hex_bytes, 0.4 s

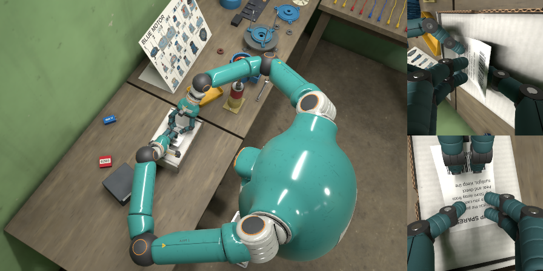R -50 1192 651, -39 84 -37, -84 -16 51, 23, tips 0 -21 145, 12 20 147, -12 20 146. L -73 1178 590, 30 71 64, -31 71 -64, 19, tips 0 19 146, 12 -17 146, -12 -17 147. Base. Camera 2086, 4 89 46, 100 -5 0

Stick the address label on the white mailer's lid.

7F27FD805800800800CC380080080080080080080080080080D853763800800800D4A8008267FF8007DB8018007DB801800800800
